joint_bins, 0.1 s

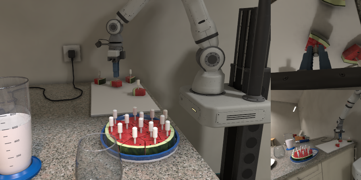R joints 16 16 119 0 45 6, 481 -118 72, 0 0 -100, -37 -93 -1, 11. Torso joints 466. Camera 581 1024 323, -16 -95 -28, -99 17 -1

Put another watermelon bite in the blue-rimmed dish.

123 122 124 128 138 131 19 128
